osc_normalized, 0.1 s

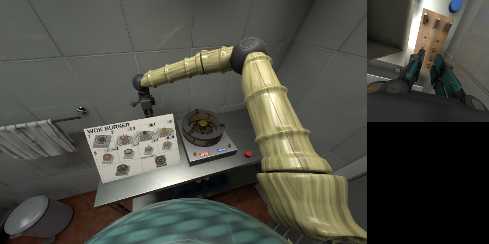R 749 106 161, -1 0 -100, 99 13 -1, 24. Base. Camera 132 -13 679, 72 -11 -69, -16 -99 0

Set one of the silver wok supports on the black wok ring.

[-0.013, 0.117, -0.071, 0.000, 0.000, 0.000, 0.57, 0.000, 0.000, -0.001]
